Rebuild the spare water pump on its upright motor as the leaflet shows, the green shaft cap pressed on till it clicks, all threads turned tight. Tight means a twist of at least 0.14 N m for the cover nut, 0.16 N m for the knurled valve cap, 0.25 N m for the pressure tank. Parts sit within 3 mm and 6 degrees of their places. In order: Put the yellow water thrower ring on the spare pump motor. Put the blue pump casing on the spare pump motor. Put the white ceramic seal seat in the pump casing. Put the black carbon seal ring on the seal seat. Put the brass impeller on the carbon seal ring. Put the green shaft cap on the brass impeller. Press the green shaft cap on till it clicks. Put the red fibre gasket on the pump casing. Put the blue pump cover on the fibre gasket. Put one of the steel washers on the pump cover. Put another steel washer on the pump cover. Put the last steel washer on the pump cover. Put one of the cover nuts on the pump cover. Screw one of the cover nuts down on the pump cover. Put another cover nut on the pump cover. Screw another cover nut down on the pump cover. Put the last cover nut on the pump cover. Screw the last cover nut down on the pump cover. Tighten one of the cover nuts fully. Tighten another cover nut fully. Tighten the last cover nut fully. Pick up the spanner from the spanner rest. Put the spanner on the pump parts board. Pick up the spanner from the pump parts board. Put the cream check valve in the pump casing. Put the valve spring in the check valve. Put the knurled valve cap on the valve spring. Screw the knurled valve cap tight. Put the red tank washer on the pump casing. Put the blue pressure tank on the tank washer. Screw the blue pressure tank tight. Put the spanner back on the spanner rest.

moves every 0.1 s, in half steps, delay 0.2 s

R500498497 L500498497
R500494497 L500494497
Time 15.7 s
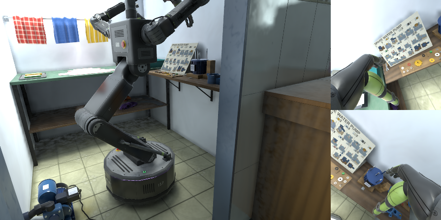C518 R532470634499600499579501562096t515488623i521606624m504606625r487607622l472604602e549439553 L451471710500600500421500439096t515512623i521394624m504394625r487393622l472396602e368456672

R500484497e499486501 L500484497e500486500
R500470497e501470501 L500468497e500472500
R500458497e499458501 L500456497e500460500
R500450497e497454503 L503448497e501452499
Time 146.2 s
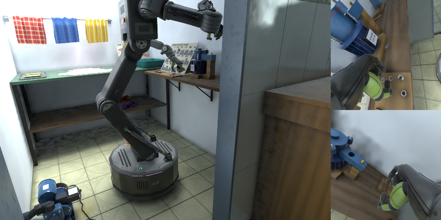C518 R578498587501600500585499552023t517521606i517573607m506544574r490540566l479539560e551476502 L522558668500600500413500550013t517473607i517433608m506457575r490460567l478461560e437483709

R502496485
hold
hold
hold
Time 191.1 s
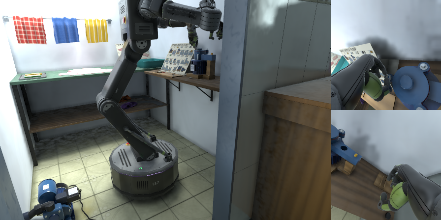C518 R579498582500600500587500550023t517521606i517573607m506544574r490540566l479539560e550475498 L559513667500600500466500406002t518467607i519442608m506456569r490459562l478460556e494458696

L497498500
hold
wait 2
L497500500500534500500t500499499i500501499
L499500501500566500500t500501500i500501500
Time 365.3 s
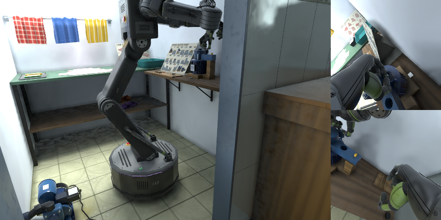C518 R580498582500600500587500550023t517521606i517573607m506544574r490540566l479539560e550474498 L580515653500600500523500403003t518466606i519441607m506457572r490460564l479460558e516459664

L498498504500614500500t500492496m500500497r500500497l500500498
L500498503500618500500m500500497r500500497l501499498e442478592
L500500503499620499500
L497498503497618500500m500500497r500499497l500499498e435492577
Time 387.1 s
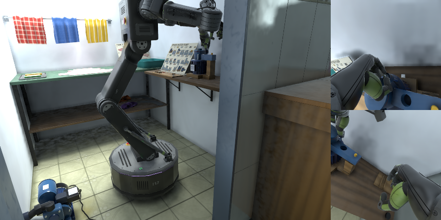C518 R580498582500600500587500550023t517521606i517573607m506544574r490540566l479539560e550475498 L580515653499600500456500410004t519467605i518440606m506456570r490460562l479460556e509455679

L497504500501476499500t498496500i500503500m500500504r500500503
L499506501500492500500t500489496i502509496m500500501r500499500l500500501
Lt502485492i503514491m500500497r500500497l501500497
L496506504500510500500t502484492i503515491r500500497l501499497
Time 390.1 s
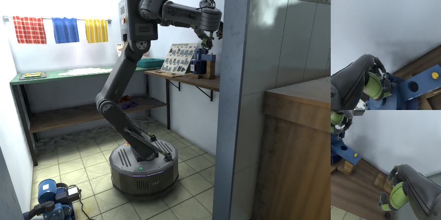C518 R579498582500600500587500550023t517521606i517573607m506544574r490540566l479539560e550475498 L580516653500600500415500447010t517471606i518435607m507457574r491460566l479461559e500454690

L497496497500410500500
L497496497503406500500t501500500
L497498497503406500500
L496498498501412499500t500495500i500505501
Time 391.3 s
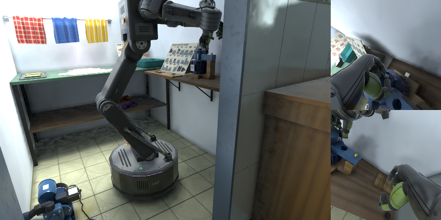C518 R579498582500600500587500550023t517521606i517573607m506544574r490540566l479539560e550474498 L579516653500600500489500401000t518464604i522443605m507457572r490460563l479461557e512457672

L499502501500568500500m500500497l500500498
L497502503500564500500m500500497r500500497l500500498
L497504503500542503500t502486492m500500497l500500498
L496504501500518503500t501488493i503513493m500500497r500499497l500499498
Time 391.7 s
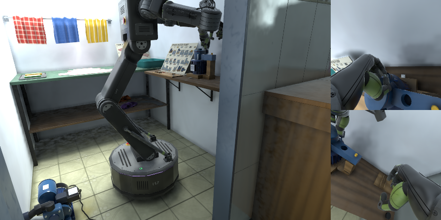C518 R579498582500600500587500550023t517521606i517573607m506544574r490540566l479539560e550475498 L580516653501600500445501417000t518464605i518442606m507456568r490460560l479461555e505455683

Lt500489494i502511494m500500497l500499498
Lt499490494
Lt499490495i502510495m500499498r499499499l500499499
Lt500495498i501506498m500499500r500499499
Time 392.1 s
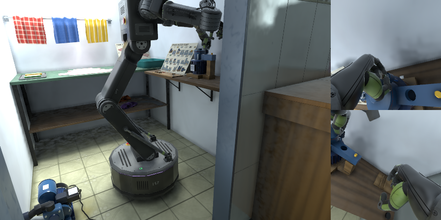C518 R580498582500600500587500550023t517521606i517573607m506544574r490540566l479539560e550475498 L580515654500600501435501424001t519465605i518442606m507456564r491459557l479460552e505455684

Lt500499500i500501500m500500501r500500501l500500501
Lt501502500i500499500r500501501l500501501
Lt500504500i499496500
Lt500505501
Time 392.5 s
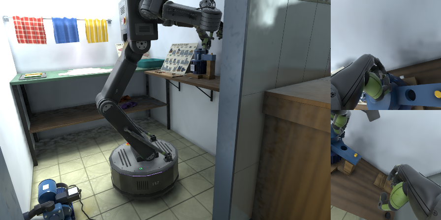C518 R580498582500600500587500550023t517521606i517573607m506544574r490540566l479539560e550475498 L580516654500600501435501424001t518465605i518441606m507456564r490459558l478459552e505455684

Lm500500501
Lm500500502r500500501l501500501
Li500498501m500501504r500500503l501500502
Li499499502m500501504r500500504l501501503
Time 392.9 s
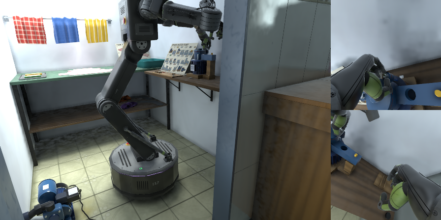C518 R579498582500600500587500550023t517521606i517573607m506544574r490540566l479539560e550475498 L579516654500600500435500424007t519469605i518438606m507456565r490460558l478460553e504455685

Lt499501501m500500504r500500504l501501504
Li500499501m500500504r500500503
Lr500500502l500500502
Lm500500503r500500502l500500502
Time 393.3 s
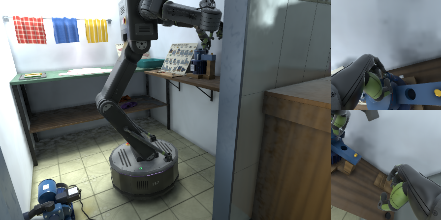C518 R580498582500600500587500550023t517521606i517573607m506544574r490540566l479539560e550475498 L579516653500600500434500424008t518469605i518436608m507457570r491460563l479461557e504455685

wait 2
Lr499500501
hold
Lt499502502i499499500m499500501
L497486503
L497468503i500499500
Re501498501 L490458507501498499500e495474507
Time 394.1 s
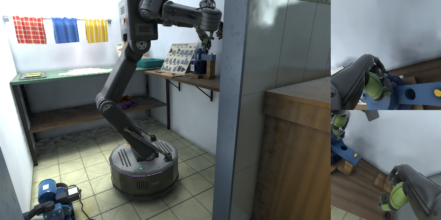C518 R580498582500600500587500550023t517521606i517573607m506544574r490540566l479539560e550475498 L579516653500600500434500424009t518470605i518435608m506457574r490460566l478461559e504455685

L477458513501494499500t500501500
L455470524500486500500l501500501
L434482540499480501500
L424492547500478500500
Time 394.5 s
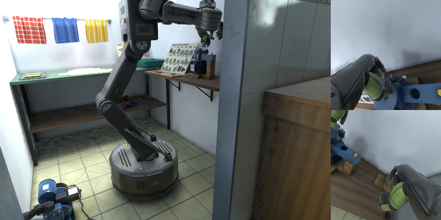C518 R580498582500600500587500550023t517521606i517573607m506544574r490540566l479539560e550475498 L576508656500600501437501422011t517472607i518434608m506457574r490460566l478461559e501450688

L425496545500478500500e455496543
L443504535500482500500e466498531
L468516521500490500500
L485518508
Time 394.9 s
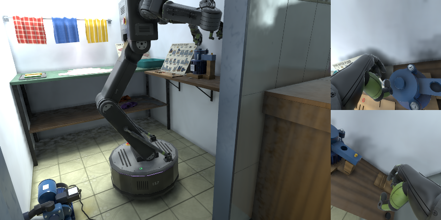C518 R579498582500600500587500550023t517521606i517573607m506544574r490540566l479539560e550474498 L561507665501600500450500413011t517472607i518434608m506457574r490460566l479461560e492450697

hold
hold
hold
hold
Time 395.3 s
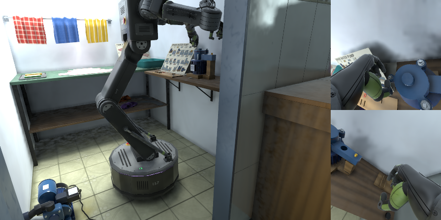C518 R580498582500600500587500550023t517521606i517573607m506544574r490540566l479539560e550474498 L559510667500600500452500412011t517472607i518434608m506457574r490460566l479461560e491451698

hold
hold
L499498499
L499498499500498500500
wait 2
L497510500t501499500i500501500
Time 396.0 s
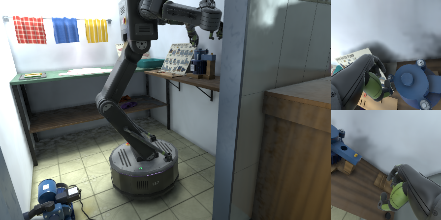C518 R579498582500600500587500550023t517521606i517573607m506544574r490540566l479539560e550474498 L559510667500600500453500412011t517472607i518434608m506457574r490460566l479461560e492451698

L497520500t500496499i500503499m500499499r500500499l500500499
L497524500t500498499i500501499m500499500r501500500
L497522500t500496498i500504498m500500498r500500498l500500498
L497514500t500501501i500500501m500500501r500500501l500500501
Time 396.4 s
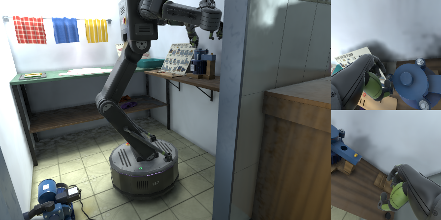C518 R579498582500600500587500550023t517521606i517573607m506544574r490540566l479539560e550474498 L559513666500600500453500412009t517470606i518436607m506457573r490460566l479461559e492453697

Lt500501501l500500501
Lt500502501
hold
hold
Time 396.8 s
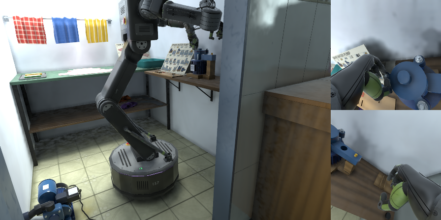C518 R579498582500600500587500550023t517521606i517573607m506544574r490540566l479539560e550474498 L559515666500600500453500412009t517470606i518436608m506457574r490460566l478461560e492454697

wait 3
L497498500500484500500
L497498500500472500500t500495500i500505500
L499502499500478500500
L499504499i500505500
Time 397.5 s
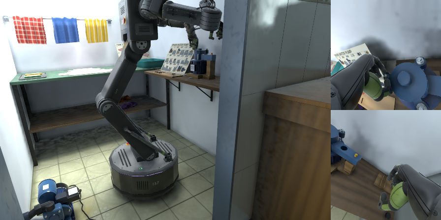C518 R579498582500600500587500550023t517521606i517573607m506544574r490540566l479539560e550474498 L559515667500600500463500407008t517469606i518437608m506457574r490460567l478461560e494455696

L497506500i500503500
L497506500499504501500i500501500
L500506500499528501500t500499499i500503499r500500499e487492512
L500504500499554501500t501492495i502510495m500500497r500500497l501499498
